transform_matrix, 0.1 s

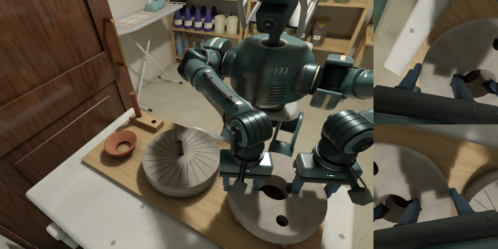R 515 88 96, -1 -1 -100, 42 -91 1, 62. L 444 241 96, -1 -1 -100, 42 -91 0, 62. Base. Camera 814 160 588, -60 -44 -67, -53 84 -8
right matrix: 0.909 0.417 -0.006 0.515 0.417 -0.909 -0.009 0.088 -0.009 0.005 -1.000 0.096; gripper: 0.062
left matrix: 0.906 0.422 -0.012 0.444 0.422 -0.907 -0.006 0.241 -0.014 0.000 -1.000 0.096; gripper: 0.062
base: 0.000 0.000 0.000

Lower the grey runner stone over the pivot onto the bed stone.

right matrix: 0.927 0.376 0.003 0.511 0.376 -0.926 -0.005 0.061 0.001 0.005 -1.000 0.146; gripper: 0.052
left matrix: 0.921 0.389 -0.003 0.444 0.389 -0.921 0.003 0.215 -0.002 -0.004 -1.000 0.146; gripper: 0.052
